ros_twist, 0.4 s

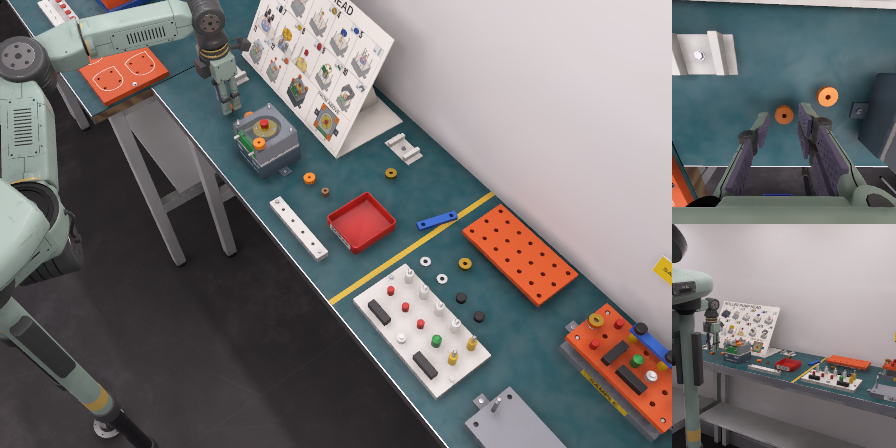R 776 84 40, 0 0 -100, -31 -95 0, 36. Base. Camera 48 -783 1144, 44 34 -83, 58 -82 -3

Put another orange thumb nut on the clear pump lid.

twist: {linear: {x: 0.001, y: 0.000, z: -0.040}, angular: {x: 0.00, y: 0.00, z: 0.00}}
gripper: {position: 0.036}
cmd_vel: {linear: {x: 0.000, y: 0.000}, angular: {z: 0.000}}
